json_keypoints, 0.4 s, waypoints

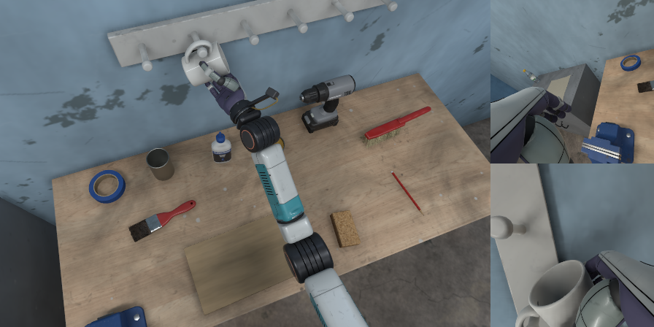R 672 -706 424, 86 -9 51, 30 -73 -62, 74, tips 15 6 122, 21 99 121, 4 93 123, -12 92 119, -28 92 103. L 517 -70 409, 0 0 -100, -100 0 0, 93, tips 15 10 122, 21 -103 119, 4 -105 123, -13 -106 119, -28 -101 98. Camera 364 -233 998, 17 -41 -89, -91 -42 2
{"right": {"points": [569.0, -695.7, 362.4, 657.6, -671.9, 453.0, 685.6, -740.4, 394.5], "thumb": [14.8, 6.4, 122.0], "index": [20.5, 98.7, 120.5], "middle": [4.1, 92.6, 122.8], "ring": [-12.4, 91.6, 119.2], "little": [-28.2, 92.5, 103.0]}, "left": {"points": [517.2, -69.7, 529.4, 460.4, -69.7, 409.5, 573.5, -69.6, 409.3], "thumb": [15.0, 9.7, 122.0], "index": [21.3, -103.4, 119.1], "middle": [4.0, -104.9, 122.9], "ring": [-12.6, -105.6, 119.4], "little": [-28.4, -101.5, 98.4]}}

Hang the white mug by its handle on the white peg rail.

{"right": {"points": [572.9, -696.4, 359.1, 663.8, -678.3, 445.0, 687.2, -735.6, 395.9], "thumb": [15.9, 28.3, 120.0], "index": [20.5, 92.7, 121.5], "middle": [4.3, 82.5, 122.0], "ring": [-12.1, 89.8, 119.3], "little": [-28.2, 92.6, 103.5]}, "left": {"points": [516.0, -69.3, 529.7, 459.2, -69.5, 409.8, 572.3, -69.1, 409.6]}}
